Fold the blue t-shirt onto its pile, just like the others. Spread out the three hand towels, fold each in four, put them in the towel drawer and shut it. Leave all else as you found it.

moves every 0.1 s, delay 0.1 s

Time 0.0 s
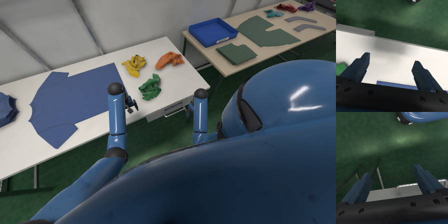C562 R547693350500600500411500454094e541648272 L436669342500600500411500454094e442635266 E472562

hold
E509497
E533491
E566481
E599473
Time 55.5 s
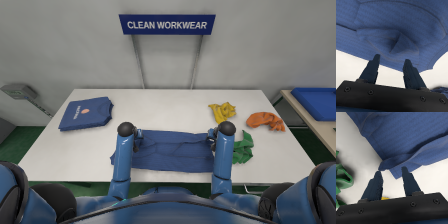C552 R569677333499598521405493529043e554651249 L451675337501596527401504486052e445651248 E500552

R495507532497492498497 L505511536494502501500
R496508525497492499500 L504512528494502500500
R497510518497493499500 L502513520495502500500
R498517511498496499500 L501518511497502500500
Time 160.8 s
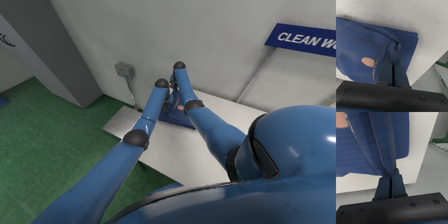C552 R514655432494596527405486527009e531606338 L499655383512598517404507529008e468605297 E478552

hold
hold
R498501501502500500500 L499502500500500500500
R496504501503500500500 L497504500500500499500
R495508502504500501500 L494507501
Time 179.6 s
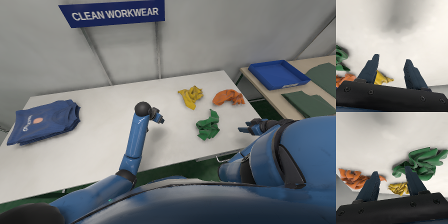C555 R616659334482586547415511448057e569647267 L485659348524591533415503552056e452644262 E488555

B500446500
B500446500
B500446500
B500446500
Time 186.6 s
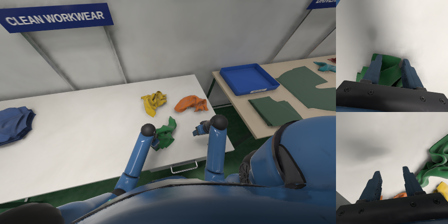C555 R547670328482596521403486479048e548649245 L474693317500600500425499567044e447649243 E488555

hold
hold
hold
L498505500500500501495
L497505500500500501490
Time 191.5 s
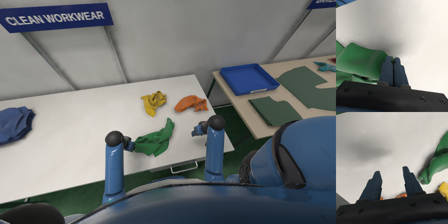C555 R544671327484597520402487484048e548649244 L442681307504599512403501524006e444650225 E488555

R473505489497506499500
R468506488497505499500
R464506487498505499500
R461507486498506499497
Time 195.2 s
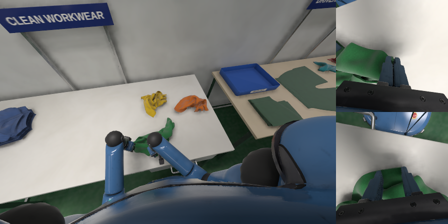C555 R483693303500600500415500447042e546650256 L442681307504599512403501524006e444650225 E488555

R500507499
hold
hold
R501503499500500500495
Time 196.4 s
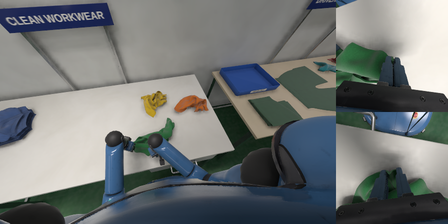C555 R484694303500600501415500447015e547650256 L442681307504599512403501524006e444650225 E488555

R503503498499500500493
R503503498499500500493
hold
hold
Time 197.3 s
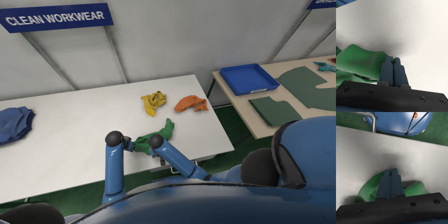C555 R485694303500600500415500447005e548650255 L442681308504599512403501524006e444650225 E488555

hold
R502499500502498501500 L500497501502499500500
R504494501504497501500 L499494502503499500500
R505489501505497502500 L499492502503499500500
R505484502506496502500 L500490503503498500500
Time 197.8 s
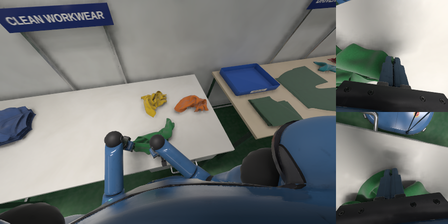C555 R486692303498600504417501445005e549650254 L441680308504599515403501523006e444650225 E488555

R505481505506495501500 L500488504504497500500
R505480508506495500500 L499486507505497500500
R504478512506494500500 L498484510505497500500
R504475516507494500500 L497481512505497500500
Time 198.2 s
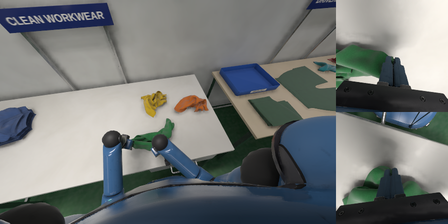C555 R488684306496599513421505439005e551650252 L441674311504598521402499520006e444650225 E488555

R503472520507494500500 L497479514506497500500
R503471523508494501500 L498477516507497499500
R503469526509494502500 L497475519508497499500
R503468528510494502500 L497473520508497500500
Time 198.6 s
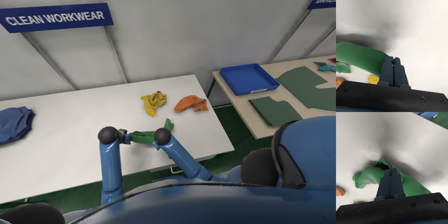C555 R489671315492597524427511433005e549650254 L440664317503595530401499515006e444650230 E488555

R503467530511494502500 L497472521508497500500
R502467531511494502500 L497473521509497500500
R502466532511494502500 L496473522510497500500
R502466532511494502500 L496472522510497499500
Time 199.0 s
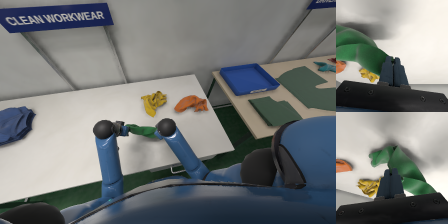C555 R491657328486592538433519429004e544650258 L439652327502590543401497511006e443650239 E488555

R501467532509495501500 L496472522509497499500
R501469531508495499500 L496473521508497500500
R501471530509494499500 L496475520507497500500
R501473529509494499500 L497477519506497499500
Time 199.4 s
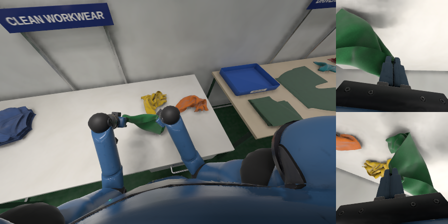C555 R491642342482586548439528426004e538648268 L437640336501584554400497506006e442648248 E488555

R501475526508495499500 L497479517505497499500
R500477523506495498500 L497480515505497499500
R500481519504494498500 L498483513505497499500
R500485515504494497500 L498487511504497499500
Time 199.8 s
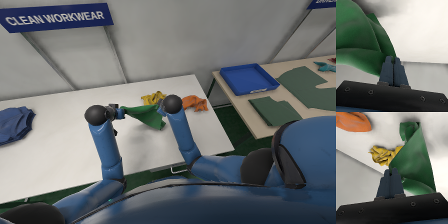C555 R492632353479581555446537425004e533645277 L436631344500580560400498502006e441646257 E488555

R500489511504494497500 L499491508502497499500
R499493507503495497500 L499494505
R500496504502497498500 L499496502500498500500
R500498501
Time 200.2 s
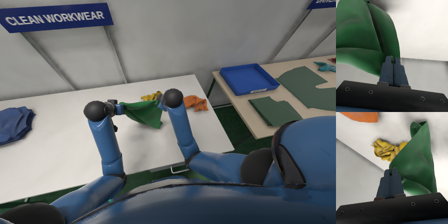C555 R492628358478579557453543423004e531643282 L435628347499578562400499499006e441645261 E488555

hold
hold
hold
hold
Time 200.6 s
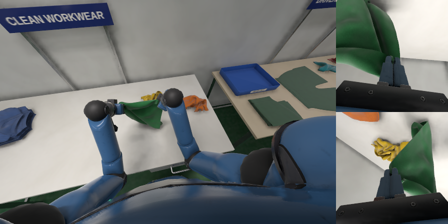C555 R492627358478579557454543423004e531643282 L435627347498578562400499498006e441645262 E488555

hold
hold
R500500500500499500500
L500500500
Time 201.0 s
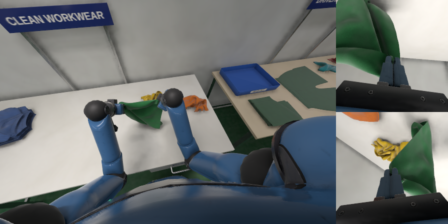C555 R492628358478579557454543422004e531643282 L435627347498578562400499498006e441645262 E488555

hold
R500499499500500500500
hold
R500498500 L500498500
R500494500e500494500 L500494500e500494500
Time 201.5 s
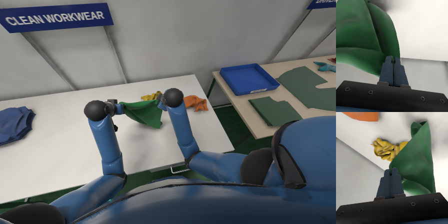C555 R492627358478579557454543422004e531643282 L435628347498578562400499498006e441645262 E488555

R500488500e501487499 L500487500e500487499
R500481500e500481499 L500481499e500481499
R501476499e499478502 L500476499e500479502
R501473499e498478504 L500473499e499478505
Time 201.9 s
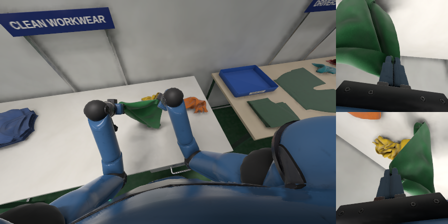C555 R491627358478579557454543422004e531644282 L435627347498578562400499498006e441646262 E488555

R500477500e498479502 L500476500e499479503
R500480500e500480500 L500479500e500480500
R500480500e500480499 L500481500e500480499
R500480500e500480500 L500481500e500480498
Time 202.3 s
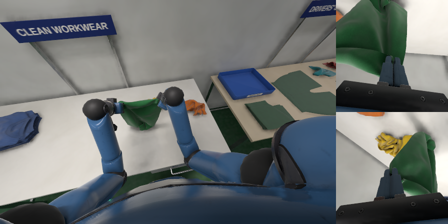C555 R492626358478579557454543422004e531644283 L435626347498578562400499498006e441645263 E488555

R500479500e500480500 L501479499e500480499
R500480499e500480499 L500480499e500480499
R500479499e500480500 L500479500e500480500
R500480500e500480500 L500480500e500480500
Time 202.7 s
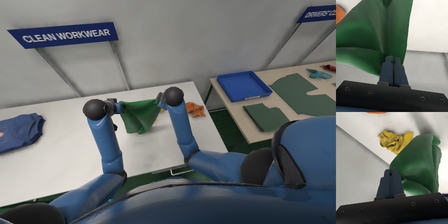C555 R492626358478579557454543422004e530644284 L435626347498578562400499498006e441645263 E488555

R500481500e500480499 L500481500e500480498
R500485500e502481496 L500485500e500481495
R500490500e503487496 L500490500e500487494
hold
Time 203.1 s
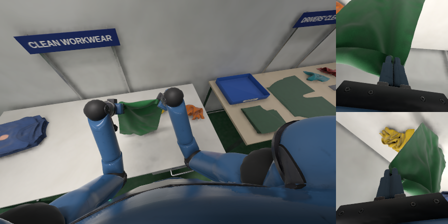C555 R492627358478579557454543422004e531644283 L435627347498578562400499498006e441645262 E488555

hold
L500499500
hold
hold
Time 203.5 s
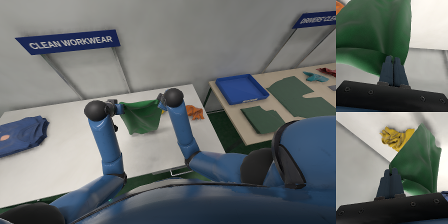C555 R492628358478579557454543422004e531643282 L435628347498578562400499498006e441645262 E488555

hold
hold
hold
hold
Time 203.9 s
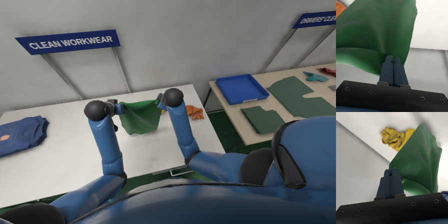C555 R492628358478579557454543422004e531643282 L435627347498578562400499498006e441645262 E488555

hold
hold
hold
hold
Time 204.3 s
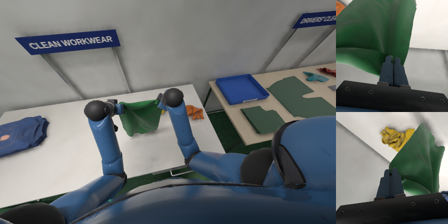C555 R492628358478579557454543422004e531643282 L435627347498578562400499498006e441645262 E488555

hold
hold
hold
hold
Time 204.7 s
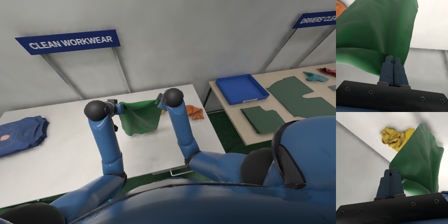C555 R492628358478579557454543422004e531643282 L435627347498578562400499498006e441645262 E488555

hold
hold
hold
hold
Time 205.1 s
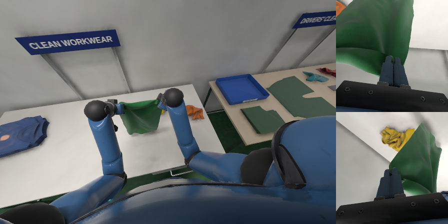C555 R492628358478579557454543422004e531643282 L435627347498578562400499498006e441645262 E488555

hold
hold
hold
hold
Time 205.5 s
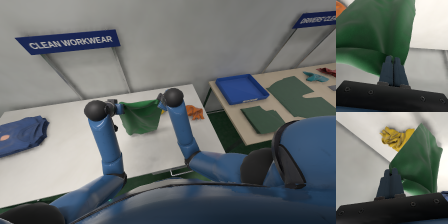C555 R492628358478579557454543422004e531643282 L435627347498578562400499498006e441645262 E488555

hold
hold
hold
hold
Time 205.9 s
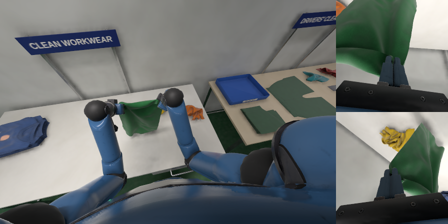C555 R492628358478579557454543422004e531643282 L435627347498578562400499498006e441645262 E488555

hold
hold
hold
hold
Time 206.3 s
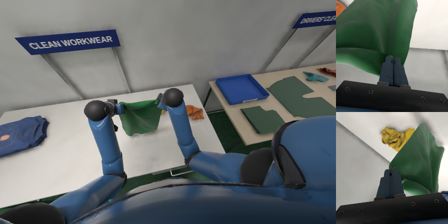C555 R492628358478579557454543422004e531643282 L435627347498578562400499498006e441645262 E488555

hold
hold
hold
hold
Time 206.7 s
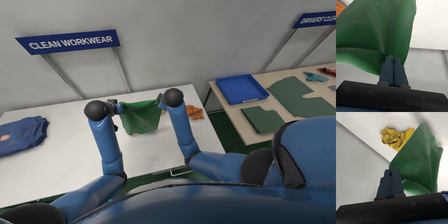C555 R492628358478579557454543422004e531643282 L435627347498578562400499498006e441645262 E488555

hold
hold
hold
hold
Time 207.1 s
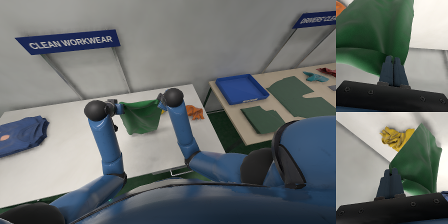C555 R492628358478579557454543422004e531643282 L435627347498578562400499498006e441645262 E488555

hold
hold
hold
hold
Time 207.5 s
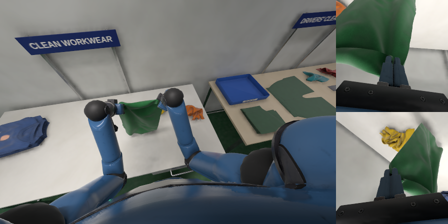C555 R492627358478579557454543422004e531643282 L435627347498578562400499498006e441645262 E488555

hold
hold
hold
hold
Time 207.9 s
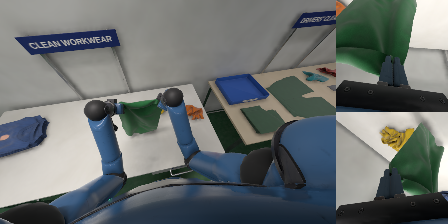C555 R492627358478579557454543422004e531643282 L435627347498578562400499498006e441645262 E488555

hold
hold
hold
B500501500
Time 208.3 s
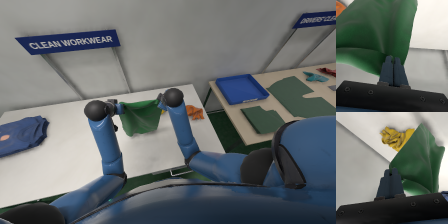C555 R492627358478579557454543422004e531643282 L435627347498578562400499498006e441645262 E488555

B500504500
B500509500
B501515500
B501521500
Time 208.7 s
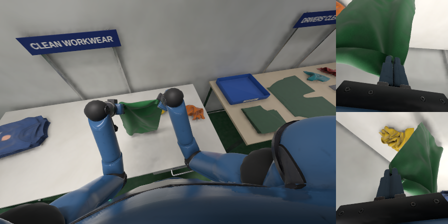C555 R491628358477579557454542422004e531643282 L435627347498578562400499498006e440645262 E488555

B501526500
B501531500
B502535500
B502540500
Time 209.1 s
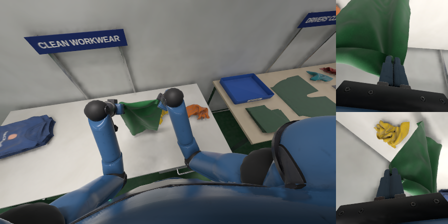C555 R492628358477579557454543422004e533643283 L435627347498578562400499498006e443645262 E488555

B502544499
B502548499
B502551500
B502554500
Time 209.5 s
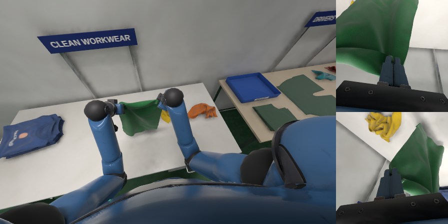C555 R491628358477579557454543422004e533643283 L435627347498578562400499498006e443645262 E488555

B503556500
B503559500
B503560500
B503561499
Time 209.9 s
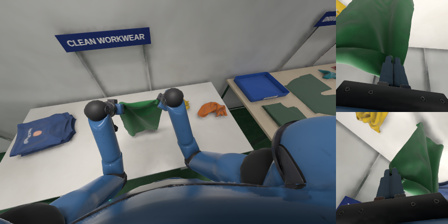C555 R492627358478579557454543422004e531643282 L435627347498578562400499498006e441645262 E488555

B503562499
B502563500
B502562500
B503561500
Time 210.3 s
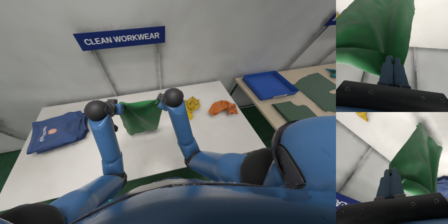C555 R492628358478579557454543422004e535643283 L435627347498578562400499498006e444645262 E488555

B503559500
B503557499
B503555499
B502552500
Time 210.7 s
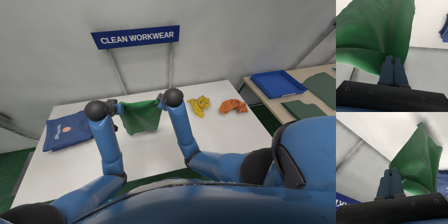C555 R492627358478579557454543422004e535643283 L435627347498578562400499498006e444645262 E488555

B502549500
B502546500
B502542500
B502538500
